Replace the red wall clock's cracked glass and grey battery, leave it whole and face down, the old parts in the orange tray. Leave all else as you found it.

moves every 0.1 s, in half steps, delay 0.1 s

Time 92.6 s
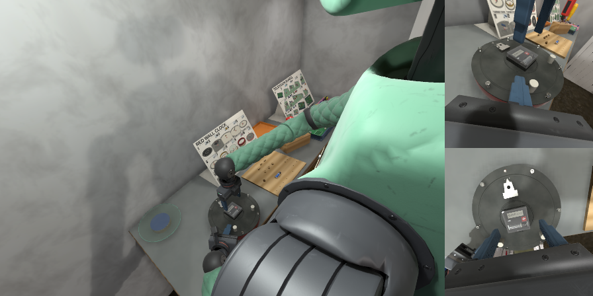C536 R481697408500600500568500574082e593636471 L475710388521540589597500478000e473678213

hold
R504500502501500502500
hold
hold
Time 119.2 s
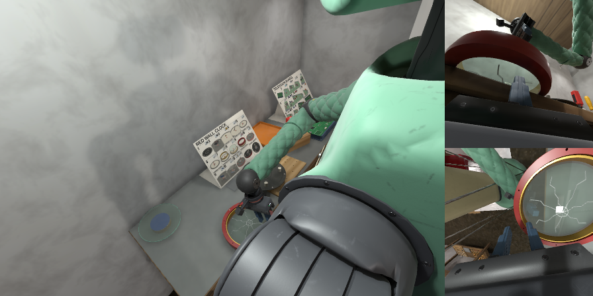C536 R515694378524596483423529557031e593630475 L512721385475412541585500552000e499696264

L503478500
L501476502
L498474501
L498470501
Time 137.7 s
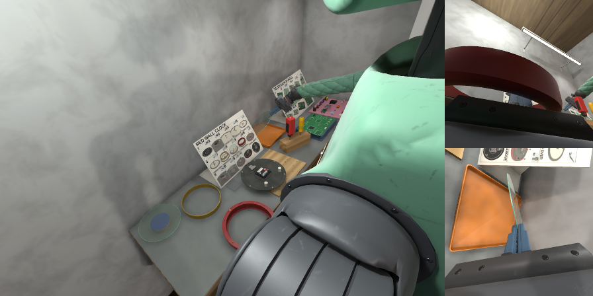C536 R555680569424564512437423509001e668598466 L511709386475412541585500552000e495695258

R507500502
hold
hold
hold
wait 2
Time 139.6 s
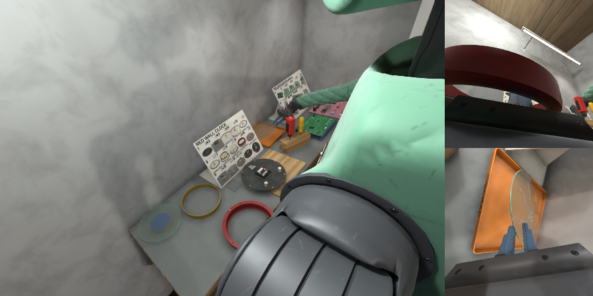C536 R562703569433573510427432511016e663607467 L511709386475412541585500552000e495695258

R516532497499500490500
R511526498499500493500
R511528498499500493500
R510526499500500494500
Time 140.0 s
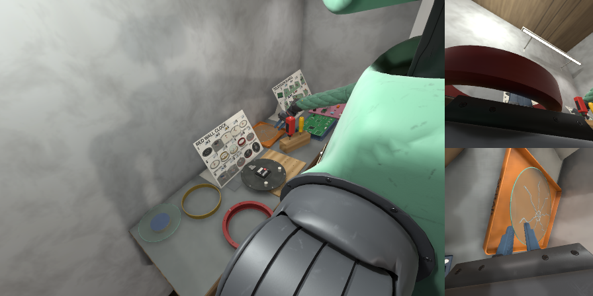C536 R565711568438578508423438512022e660609467 L511709386475412541585500552000e495695258

R507528499499500493500
R507526499499500490500
R509516498497500481500
R511506498496500471509
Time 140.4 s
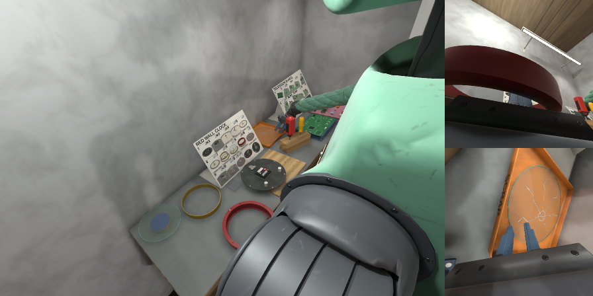C536 R566717568445583508418444512022e657610469 L511709386475412541585500552000e495695258

R510494499496500471500
R507492499496500474500
R506494500497500484500
hold
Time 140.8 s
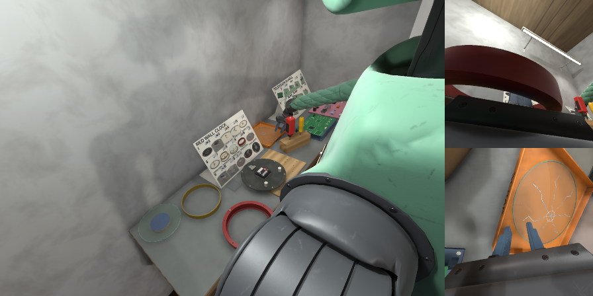C536 R568716568462592505409462514031e654606472 L511709386475412541585500552000e495695258

hold
hold
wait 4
R503500497
hold
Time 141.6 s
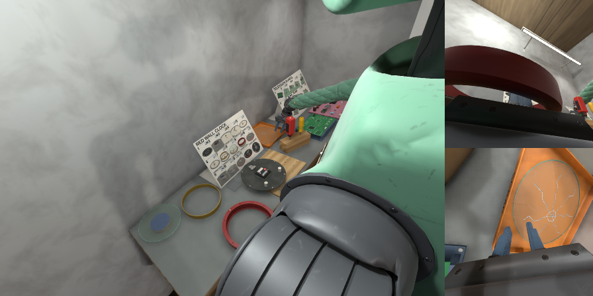C536 R568716568463593504408463514031e654606472 L511709386475412541585500552000e495695258

hold
hold
R513470497
R518440493501500502500
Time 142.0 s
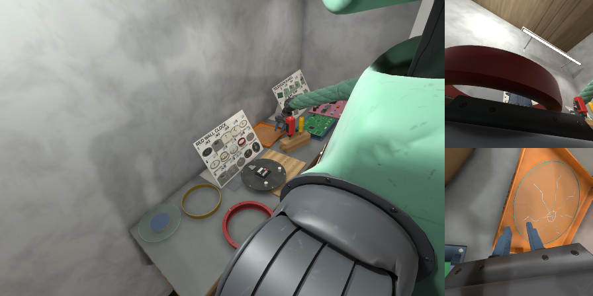C536 R568714567463593504408463514031e656604472 L511709386475412541585500552000e495695258

R490422482505504515500
R447422466506506529493
R419420459507506539500
R403424455508506543500
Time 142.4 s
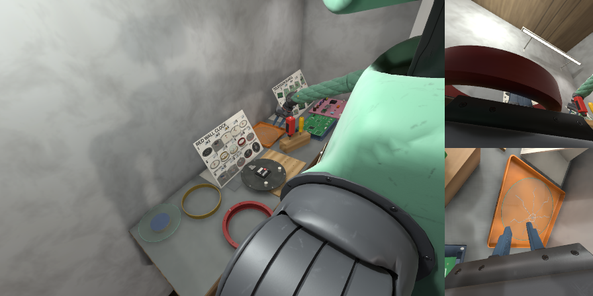C536 R561699562451587509415450515030e663596470 L511709386475412541585500552000e495695258

R397426454508506543500
R396424453508506546500
R398424453508508546500
R400424452508508546500
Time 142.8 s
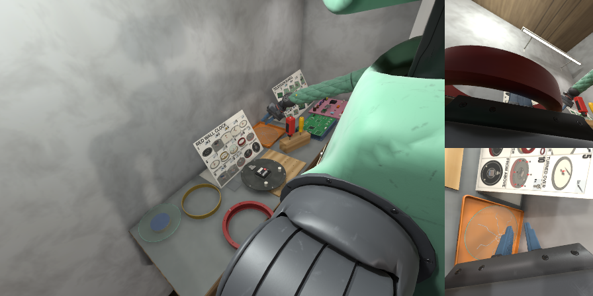C536 R538682552427566518436425514024e668593468 L511709386475412541585500552000e495695258

R399426445509506547500
R402434439509506547500
R410442433509508547500e476626463
R417450429508508543500e469638452
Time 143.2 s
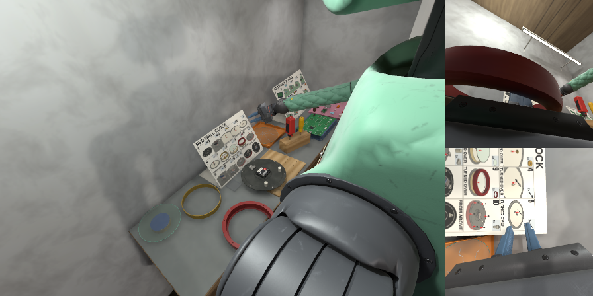C536 R513665538409532527469405510024e669610461 L511709386475412541585500552000e495695258

R421460418505502530500e461596476
R423472411502496511500e455522518
R423480402500492503500
R431490396500492500500
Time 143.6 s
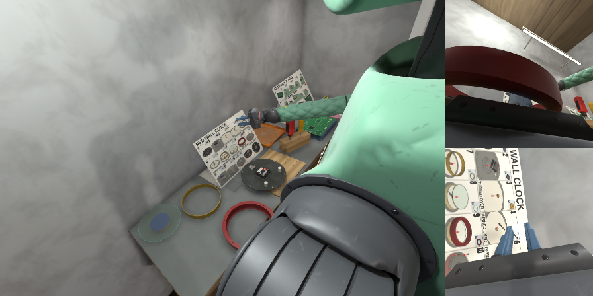C536 R494658519406520526481402508024e663618461 L511709386475412541585500552000e495695258

R437498391500492500500
R441504389500492500500
R442508384500492500500
R444508387500492500500
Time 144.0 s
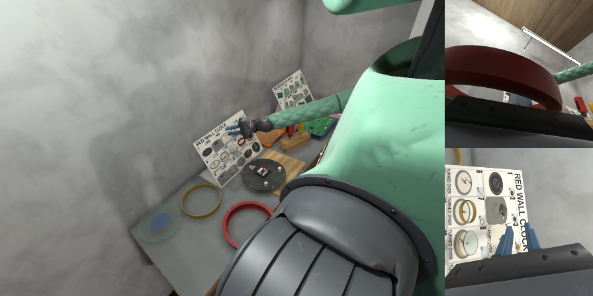C536 R479658494404520521480402506024e655614468 L511709386475412541585500552000e495695258

R443508385499490498500
R443508388499492498500
R441508387500492500500
R442510384500492500500
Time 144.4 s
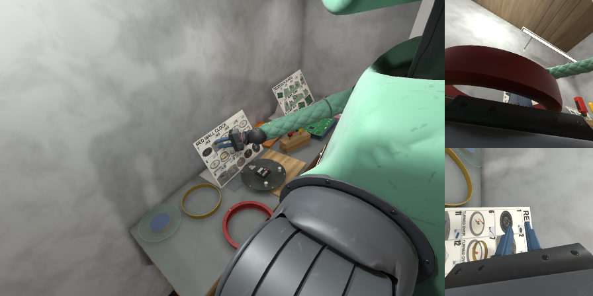C536 R465660469403521515480402505024e642618472 L511709386475412541585500552000e495695258

R443512388499492498500
R440514385499490498500
R441522392502492499500
R442530394500494497500e397550494
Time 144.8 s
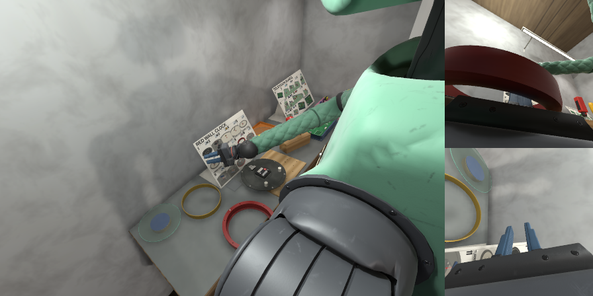C536 R451664445403522509478402504024e625627473 L511709386475412541585500552000e495695258

R441538395499500496500e389554488
R442544405496510493500e383562477
R443556407494522487500e375574463
R442564412496528483500e371580445
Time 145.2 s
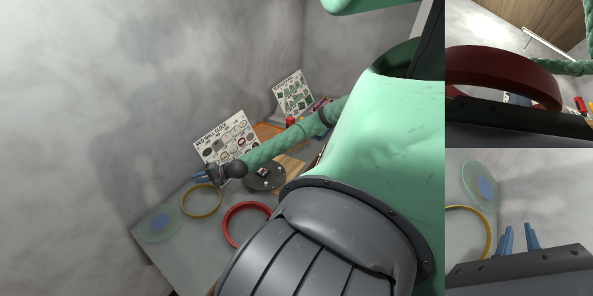C536 R439672426405527513474404507024e609636470 L511709386475412541585500552000e495695258

R446570417496530483500e375584429
R449576423494532484500e381584418
R450580424494532484500e383580408
R450582424496532483500e387574397
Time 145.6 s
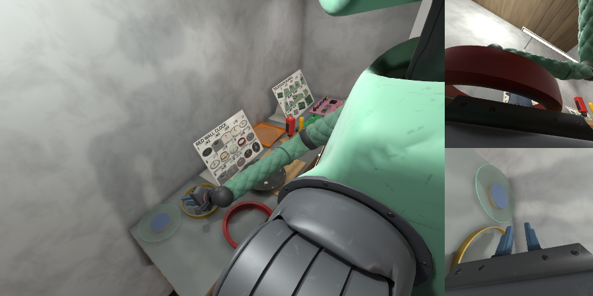C536 R424691406416541535464409519024e579659451 L511709386475412541585500552000e495695258

R451580428496530483500e392566390
R455578430495528485500e399556389
R464564444495524488500e415540405
R473548454496520490500
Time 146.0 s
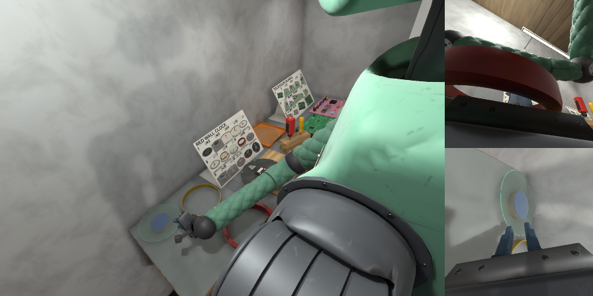C536 R413708391430551549459414531024e561671430 L511709386475412541585500552000e495695258

R487526476
hold
R504500502499500498500
hold
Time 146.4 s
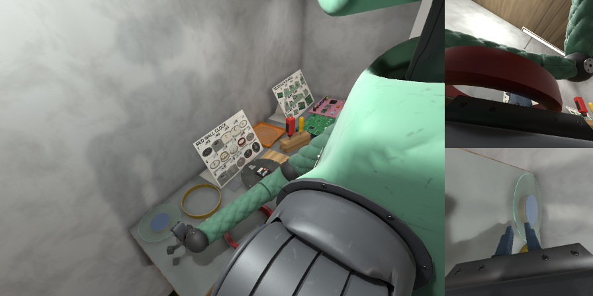C536 R411711388433553552459415533024e557673425 L511709386475412541585500552000e495695258

hold
hold
hold
R501498502
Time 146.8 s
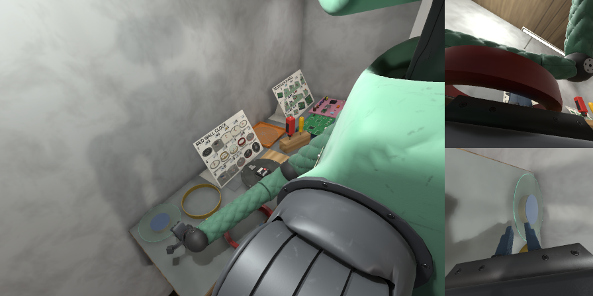C536 R411711388433554552458416533024e556673425 L511709386475412541585500552000e495695258

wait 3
R503498500
hold
hold
R491508511501502502500
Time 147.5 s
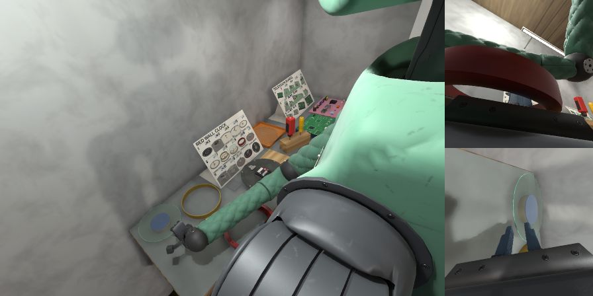C536 R411711388433554552458416533024e557673425 L511709386475412541585500552000e495695258

R479518521
R476518521
R478514517
R483508514501500502500
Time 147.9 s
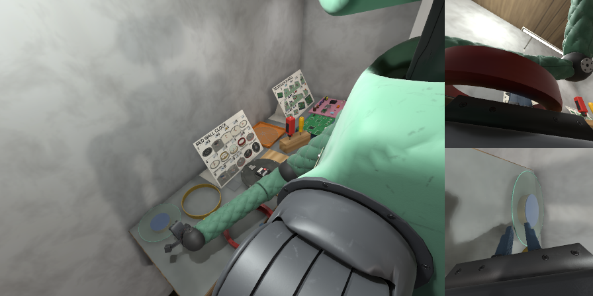C536 R406715392434553553459415533024e553672424 L511709386475412541585500552000e495695258

R489498509503500503500
R497488505504500505500
R500478503507500508500
R501466502512500516500e484494500
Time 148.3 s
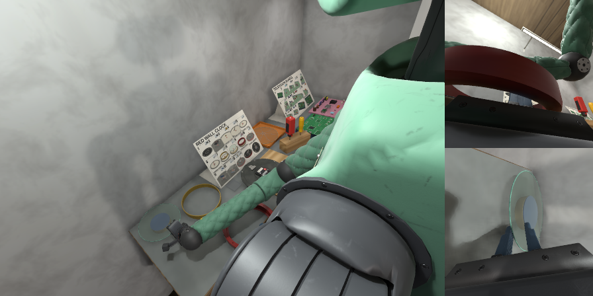C536 R404714394432550554461413531024e553672424 L511709386475412541585500552000e495695258

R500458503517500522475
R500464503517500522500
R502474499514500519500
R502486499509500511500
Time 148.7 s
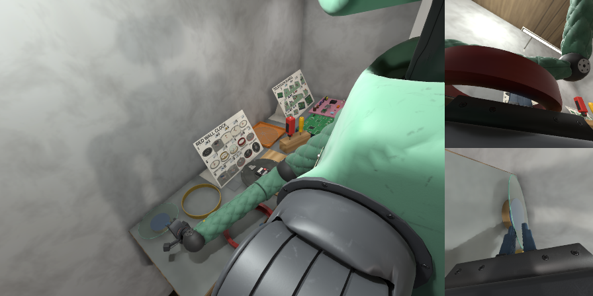C536 R403707394427535559473406522003e553672425 L511709386475412541585500552000e495695258

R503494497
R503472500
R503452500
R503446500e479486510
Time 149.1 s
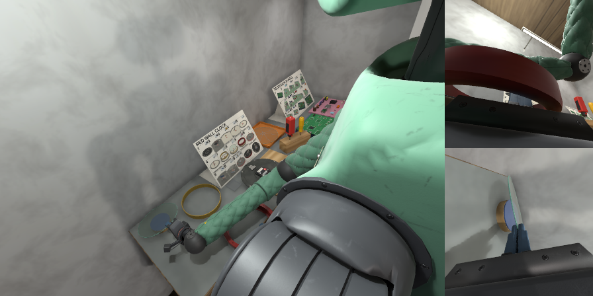C536 R403703394426530560477404518001e553672425 L511709386475412541585500552000e495695258

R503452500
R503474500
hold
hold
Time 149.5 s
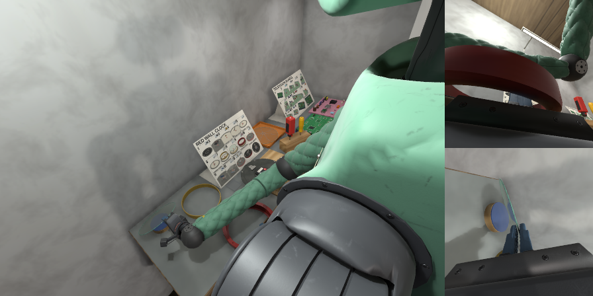C536 R403694394426530560477404518006e553670428 L511709386475412541585500552000e495695258

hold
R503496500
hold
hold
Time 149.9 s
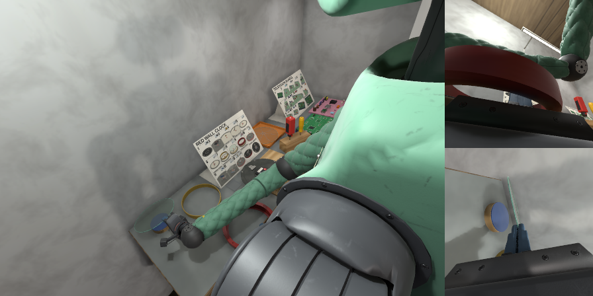C536 R403694394426530560477405518001e553670428 L511709386475412541585500552000e495695258

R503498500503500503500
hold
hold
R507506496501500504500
